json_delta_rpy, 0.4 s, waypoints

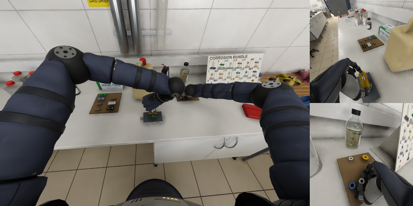R 714 -233 5, 27 27 -93, 70 -71 0, 9, tips 18 30 106, 18 64 108, 7 44 74, -10 40 66, -22 39 59. L 513 3 143, 41 -10 -91, 5 -99 13, 30, tips 16 -15 124, 15 -76 125, 6 -44 66, -10 -42 58, -22 -41 53. Base. Camera 130 -2 562, 68 -2 -73, -3 -100 0

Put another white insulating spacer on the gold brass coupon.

{"right": {"position": {"x": 0.0, "y": 0.0, "z": 0.5}, "grip": 0.04, "thumb": {"thumb_x": 0.1, "thumb_y": 2.9, "thumb_z": 0.0}, "index": {"index_x": 1.2, "index_y": -6.6, "index_z": 0.1}, "middle": {"middle_x": 0.0, "middle_y": 0.0, "middle_z": 0.1}, "ring": {"ring_x": -0.1, "ring_y": 0.3, "ring_z": -0.7}, "little": {"little_x": 0.3, "little_y": -0.1, "little_z": -0.1}}, "left": {"position": {"x": 0.3, "y": -1.2, "z": -43.1}, "rotation": {"roll": 6.1, "pitch": 0.1, "yaw": 0.0}, "grip": 0.15, "thumb": {"thumb_x": 1.2, "thumb_y": -6.4, "thumb_z": -0.8}, "index": {"index_x": 0.3, "index_y": 6.8, "index_z": -0.9}, "middle": {"middle_x": 0.0, "middle_y": 0.0, "middle_z": 0.4}, "ring": {"ring_x": -0.2, "ring_y": -0.2, "ring_z": -0.1}, "little": {"little_x": 0.3, "little_y": 0.0, "little_z": -0.2}}, "base": {"forward": -0.2, "left": 0.0, "turn_left": 0.0}}
